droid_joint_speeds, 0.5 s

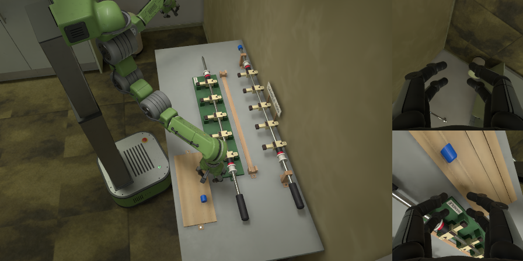R joints 72 1 63 35 136 131 -64, 236 -625 82, 4 11 -99, -57 82 7, 35, tips 18 -26 146, 18 25 147, -18 25 146, -18 -26 146. L joints 21 13 20 74 132 89 139, 600 488 101, 35 51 -79, -91 0 -40, 41, tips 18 28 147, 18 -28 147, -18 -28 146, -18 28 147. Torso joints 796. Base. Camera -82 -1095 1231, 27 50 -82, 87 -49 -1

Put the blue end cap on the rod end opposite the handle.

[0.26, 0.32, -0.17, -0.35, 0.15, -0.24, -1.20, 0.72, 0.000, 0.000, 0.000, 0.000, 0.000, 0.000, 0.000, 0.000, 0.000, 0.000, 0.000, 0.000, 0.00, 0.00, 0.00, 0.00, 0.00, 0.00, 0.00, 0.67, 0.000, 0.000, 0.000, 0.000, 0.000, 0.000, 0.000, 0.000, 0.000, 0.000, 0.000, 0.000, 0.000, 0.000, 0.000, 0.000]
